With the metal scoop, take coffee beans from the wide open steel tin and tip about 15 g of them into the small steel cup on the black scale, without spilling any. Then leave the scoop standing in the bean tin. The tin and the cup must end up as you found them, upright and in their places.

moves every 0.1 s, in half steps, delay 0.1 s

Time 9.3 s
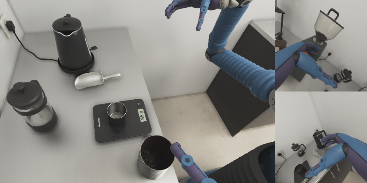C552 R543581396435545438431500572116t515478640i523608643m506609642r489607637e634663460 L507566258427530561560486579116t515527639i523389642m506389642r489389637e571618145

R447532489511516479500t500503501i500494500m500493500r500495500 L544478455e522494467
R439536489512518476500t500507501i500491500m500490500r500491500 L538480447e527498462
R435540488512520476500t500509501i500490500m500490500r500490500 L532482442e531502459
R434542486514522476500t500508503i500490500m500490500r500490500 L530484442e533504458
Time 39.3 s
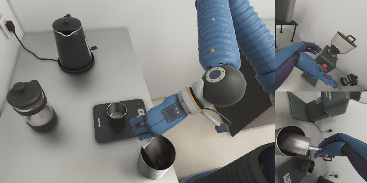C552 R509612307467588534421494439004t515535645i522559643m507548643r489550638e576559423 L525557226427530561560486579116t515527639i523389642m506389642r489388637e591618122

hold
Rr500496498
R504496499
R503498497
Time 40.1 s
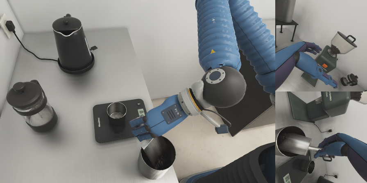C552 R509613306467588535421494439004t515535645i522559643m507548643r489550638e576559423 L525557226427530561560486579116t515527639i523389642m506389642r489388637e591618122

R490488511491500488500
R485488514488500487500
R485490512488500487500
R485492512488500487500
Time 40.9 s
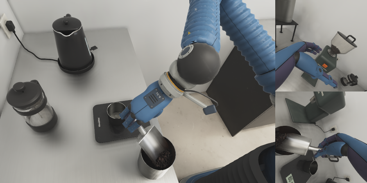C552 R504611311484597521421500439004t515535645i522559643m507548643r489550638e578566429 L525557226427530561560486579116t515527639i523389642m506389642r489388637e591618122

R473476524490498494500e499524513
R476478521487494499500
R481486515486492504500
R488492509486492504500
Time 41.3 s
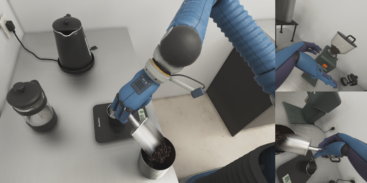C552 R499608315487598514422499437004t515535645i522559643m507548643r489550638e579570432 L525557226427530561560486579116t515527639i523389642m506389642r489388637e591618122

R491498506490494501500
R497498503499500496500
R500496500506508492500
R503494497512510489500
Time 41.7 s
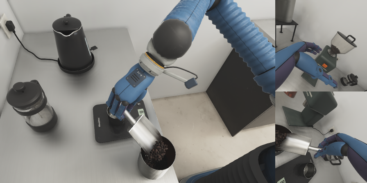C552 R496608317487599507424495435004t515535645i522559643m507548643r489550638e580573435 L525557226427530561560486579116t515527639i523389642m506389642r489388637e591618122

R503494497513510488500
R501492498514510490500
R501494498512508491500
R500496500509508487500
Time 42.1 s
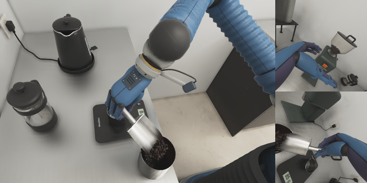C552 R496608317497598518419508442004t515535645i522559643m507548643r489550638e577566428 L525557226427530561560486579116t515527639i523389642m506389642r489388637e591618122

R499496502505506488500
R497498503497502490500
R493502506488498495500
R492504508483496498500
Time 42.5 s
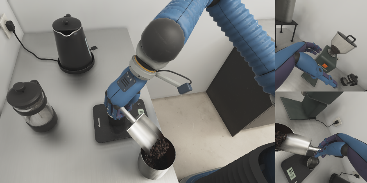C552 R496608318505598519418515444004t515535645i522559643m507548643r489550638e576566427 L525557226427530561560486579116t515527639i523389642m506389642r489388637e591618122

R492504510483494498500
R492504508482494496500e498536517
R492504508484496494500e496536516
R491502506485498491500
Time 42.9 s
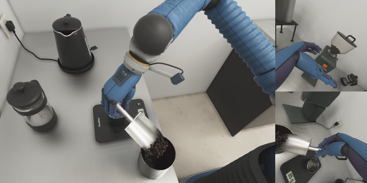C552 R494610319506599508421510440004t515535645i522559643m507548643r489550638e577571431 L525557226427530561560486579116t515527639i523389642m506389642r489388637e591618122

R491500506487500491500
R493502506489500490500
R493500506489500490500
R497498503494500493500
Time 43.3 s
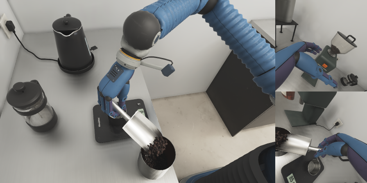C552 R492611321513599499422509438004t515535645i522559643m507548643r489550638e577576433 L525557226427530561560486579116t515527639i523389642m506389642r489388637e591618122

hold
hold
hold
hold
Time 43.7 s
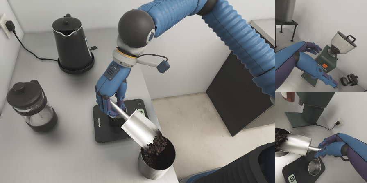C552 R491612321516599496422510438004t515535645i522559643m507548643r489550638e576577433 L525557226427530561560486579116t515527639i523389642m506389642r489388637e591618122

hold
R503494497
hold
hold
hold
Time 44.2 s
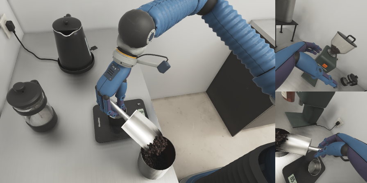C552 R491612321516599496422510438004t515535645i522559643m507548643r489550638e576577433 L525557226427530561560486579116t515527639i523389642m506389642r489388637e591618122

R502494499496500501500
R502492501494500502500
R503492503494502502500
R502492501494502502500
R501490502492502502500t499519497m499494497
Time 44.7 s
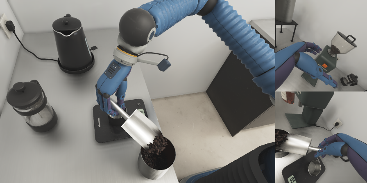C552 R491611321514599493422507438004t515535645i522559643m507548643r489550638e578578435 L525557226427530561560486579116t515527639i523389642m506389642r489388637e591618122

R501490504492502502500
R502492506495502503500
R500490508495504503500
R495488522496510501500
